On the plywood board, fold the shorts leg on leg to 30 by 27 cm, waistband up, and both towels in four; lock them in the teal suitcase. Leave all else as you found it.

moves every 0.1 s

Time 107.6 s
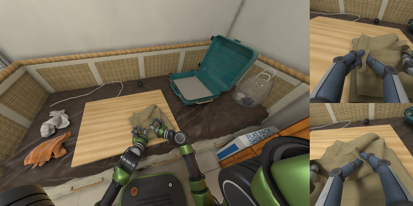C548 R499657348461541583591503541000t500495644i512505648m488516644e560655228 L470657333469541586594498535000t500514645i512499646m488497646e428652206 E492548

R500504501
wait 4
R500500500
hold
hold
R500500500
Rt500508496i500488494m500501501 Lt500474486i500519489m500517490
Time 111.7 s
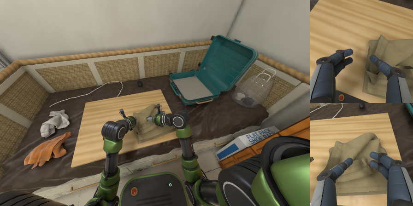C548 R499640350473569567594504535040t500471646i512528647m488527647e552658254 L452644337467581549585504552040t500529645i512472646m488472647e445658238 E492548

R493487511495503498500 L465493515494498496500
R493488510496503499500 L466494514
R493489510497502499500 L467495513498500497500
R494490509497502499500 L469495513499501498500
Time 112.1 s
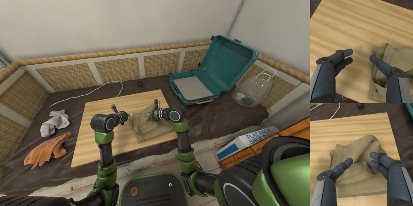C548 R497637353476573564595504532040t500471646i512528647m488527647e549657264 L443642341469584545585503553040t500529645i512472646m488472647e445657247 E492548

R494490509498502499500 L469496512499501498500
R494491508498502500500 L470496511498501498500
R493493508498502500500 L471497510
R494494507498502500500 L473497510498501498500
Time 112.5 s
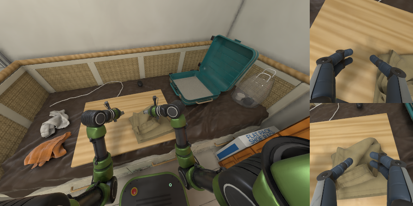C548 R495634355478574563595504530040t500471646i512528647m488527647e546655270 L433641345472585544586502552040t500529645i512472646m488472647e442656253 E492548

R494496507 L475498509
R495496506498501499500 L477498508499500498500
R495498505498501499500 L479499507
R496498504 L481499506499500498500
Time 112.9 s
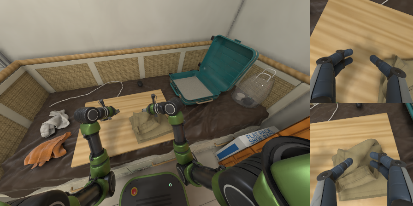C548 R493633358479576561596503528040t500471646i512528647m488527647e544654273 L425641348474586543586500551040t500529645i512472646m488472647e439655257 E492548

R497499503499501500500 L486499504
hold
hold
hold
hold
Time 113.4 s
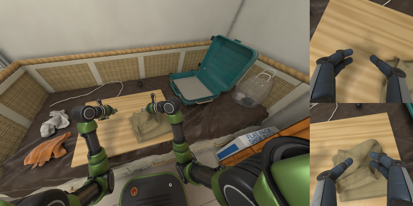C548 R492633359480577561596504527040t500471646i512528647m488527647e543654275 L422641349475587542586500551040t500529645i512472646m488472647e437654259 E492548

R501502498499500499500 L507501503500504500500
R501505498497500499500 L513504506499507500500
R502509498495501498500 L519506510498511500500
R502511498493501498500 L522508512498512500500
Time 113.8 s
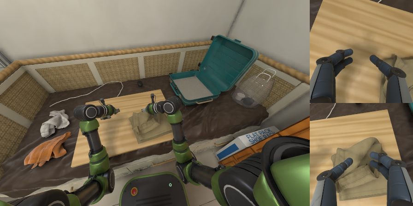C548 R493635358481579558596503527040t500471646i512528647m488527647e543654275 L426642351478588543590501544040t500529645i512472646m488472647e438654260 E492548

R503513497492501497500 L525509514497514500500
R503515497491501497500 L528509516497516499500
R503516497491501497500 L530510517497518499500
R503517497490501497500 L532511518497519499500
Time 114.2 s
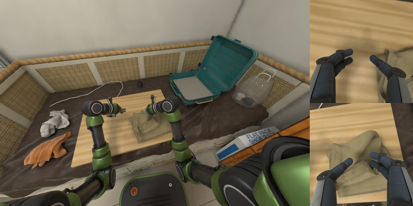C548 R493640357484585551597503525040t500471646i512528647m488527647e543653276 L435646357486589543596501528040t500529645i512472646m488472647e438653264 E492548

R503517496490500497500 L533512518497519499500
R503517496490500496500 L533511519497519499500
R503517496490501496500 L532511518497518499500
R502516497491501496500 L531510517497518499500
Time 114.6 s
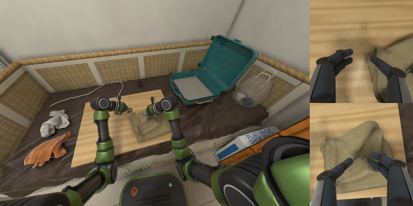C548 R494646356489590541597501525040t500471646i512528647m488527647e543653277 L445650363496591542600501507040t500529645i512472646m488472647e439651269 E492548

R502515497491501497500 L529510516497516499500
R502514497492500497500 L527509515497515499500
R502512498493501498500 L524508513497514500500
R502510498494501498500 L520506511498512500500
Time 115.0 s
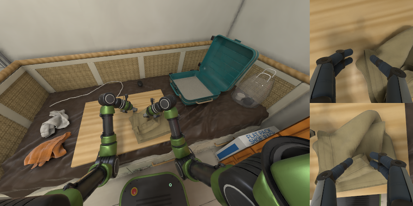C548 R495651355492594533597500524040t500471646i512528647m488527647e542653278 L454653368503592538600501490040t500529645i512472646m488472647e441648275 E492548

R502507499 L514504507
hold
R501501499
hold
R500499499
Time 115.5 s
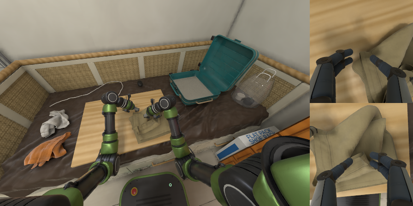C548 R495653355493595531597500523040t500471646i512528647m488527647e542652279 L457654369505592538599501486040t500529645i512472646m488472647e442647277 E492548

hold
R500501499499499500500 L500502500499501500500
R500506499 L500506500
R501511498499498500500 L500512501498501500500
R501516497499498500500 L501516501498501500500
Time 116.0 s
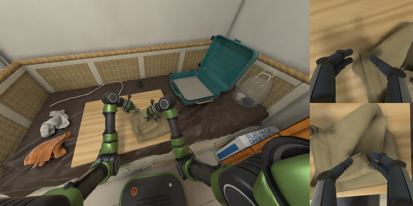C548 R495654355492595530597500524040t500471646i512528647m488527647e542653278 L457655369505593537599500485040t500529645i512472646m488472647e442647277 E492548

R502518497498497499500 L501519501497501500500
R502519497498497499500 L501520501497501500500
R502519497498497499500 L501520501497501500500
R501517497498498500500 L501518501497501500500
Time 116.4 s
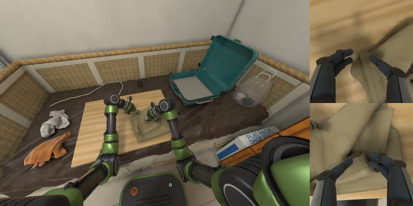C548 R496661354493596527596500528040t500471646i512528647m488527647e544654276 L457663370506594533599500484040t500529645i512472646m488472647e442647277 E492548

R501513497499498500500 L501513501
L501508500
hold
hold
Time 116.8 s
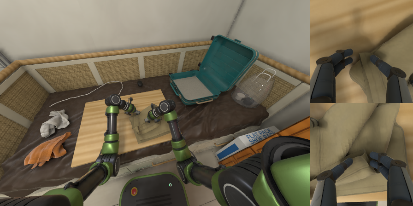C548 R496664353492596526596500529040t500471646i512528647m488527647e544654274 L457665370506595532599499483040t500529645i512472646m488472647e442647277 E492548

hold
hold
hold
hold
Rm500501500
hold
hold
hold
hold
hold
Rm500499500 Lt500500501
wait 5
Lt500500499
hold
Rt500503500i500498500m500498500 Lt500496499i500502500m500502500
Rt500505500i500495500m500495500 Lt500495500i500504500m500505500
Rt500505500 Li500504500
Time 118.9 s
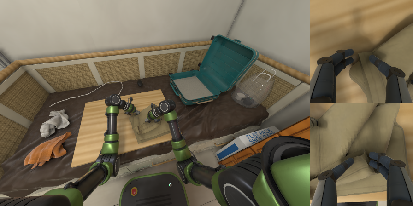C548 R496664353492596526596500529034t500474646i512525647m488525647e544654274 L457665370506595532599499483034t500526645i512474646m488475647e442647277 E492548

Rt500505500i500495500m500495500 Lt500496500i500504500m500505500
Rt500505500i500495500m500495500 Lt500495500i500504500m500505500
Rt500505500i500495500m500495500 Lt500495500i500504500m500505500
Rt500505500i500495500m500495500 Lt500495500i500504500m500505500
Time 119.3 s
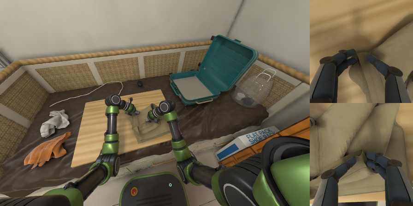C548 R496664353492596526596500529023t500480645i512520647m488520647e544654274 L457665370506595532599499483025t500522645i512479646m488480647e442647277 E492548

Rt500505500i500495500m500495500 Lt500495500i500504500m500505500
Rt500505500i500495500m500495500 Lt500495500i500504500m500505500
Rt500505500i500495500m500495500 Lt500495500i500504500m500505500
Rt500505500i500495500m500495500 Lt500495500i500504500m500505500
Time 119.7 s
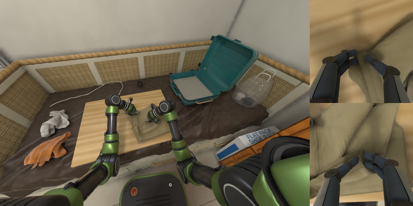C548 R496664353492596526596500529011t500486646i512514647m488515647e544654274 L457665370506595532599499483016t500517646i512483646m488485647e442647277 E492548

Rt500505500i500495500m500495500 Lt500494500i500504501m500505500
Rt500505500i500495500m500495500 Lt500494500i500504501m500506500
Rt500505500i500495500m500495500 Lt500494500i500505500m500506500
Rt500505500i500495500m500494500 Lt500494500i500506500m500506500
